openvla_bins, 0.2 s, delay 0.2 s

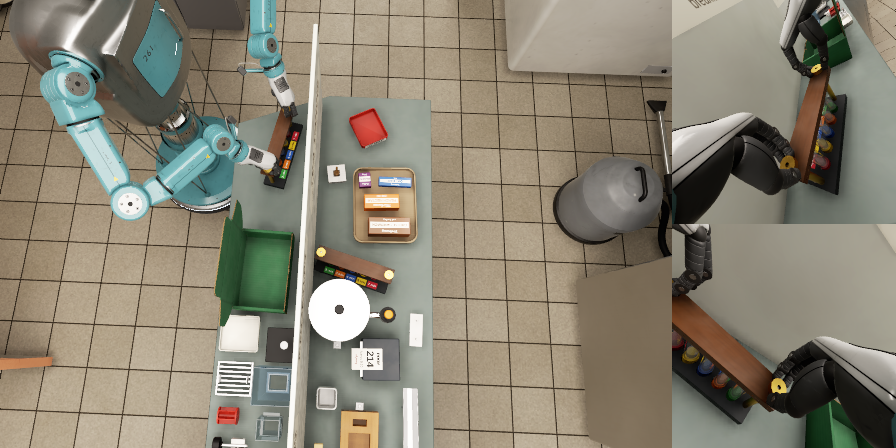R -215 -173 1453, 0 24 97, 97 23 -5, 18, tips 16 30 124, 25 63 126, 7 63 125. L -162 -372 1503, 0 24 97, -56 -80 20, 17, tips 17 -31 124, 23 -62 125, 6 -65 125. Base. Camera 1504, 0 -25 -97

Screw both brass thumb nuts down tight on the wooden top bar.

128 128 128 129 135 154 8 128 128 128 128 128 128 128 128 128 130 128 127 129 135 154 7 128 128 128 128 128 128 128 128 128 128 128 128
